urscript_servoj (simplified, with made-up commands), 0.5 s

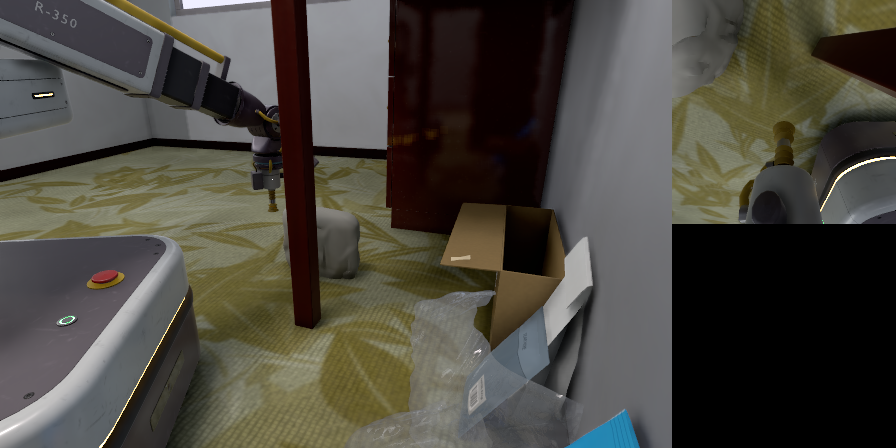R joints -47 65 53 57 0 -66 32, 410 386 229, -1 -2 -100, 26 -96 2, 40. Torso joints 175. Camera 509 -476 526, 4 93 -36, 100 -6 -3
servoj([-0.8227, 1.1273, 0.053, 0.057, -0.0065, -1.1546, 0.5592])
rq_move(0)
set_torso([0.175])

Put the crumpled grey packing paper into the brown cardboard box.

servoj([-0.8693, 1.1752, 0.108, 0.112, 0.0001, -1.1857, 0.9975])
